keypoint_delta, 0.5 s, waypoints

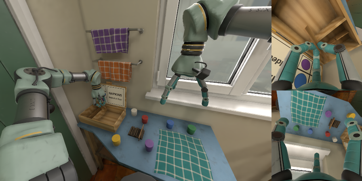R 171 183 301, 0 100 0, -83 0 56, 142, tips 0 -82 147, 71 41 147, -71 41 147. L -272 434 568, 1 100 0, -52 0 -85, 0, tips 0 10 144, 5 -4 142, -5 -4 142. Base. Head 34 28. Camera 551, 0 47 88, 100 0 0

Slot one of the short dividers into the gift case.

R500500499500501502500500502 L444511535496499479502500523t500478485i477515479m524515479 B500500500
